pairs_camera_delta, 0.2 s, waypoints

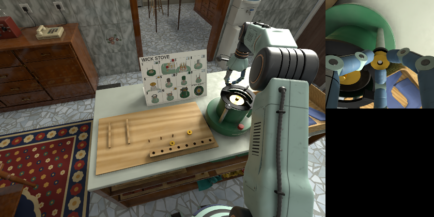R 363 -147 784, 1 65 76, 81 -45 38, 21, tips 0 -18 146, 16 10 146, -16 11 146. Base. Head -12 50. Camera 1534, 0 -64 -77

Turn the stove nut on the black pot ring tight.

position x=+0 y=+0 z=+0 rotation rx=+0.2 ry=+19.5 rz=+22.7 grip=-15 thumb thumb_x=+0 thumb_y=+11 thumb_z=-5 index index_x=-13 index_y=-8 index_z=-7 middle middle_x=+12 middle_y=-10 middle_z=-7 | base forward=+0 left=+0 turn_left=+0.0
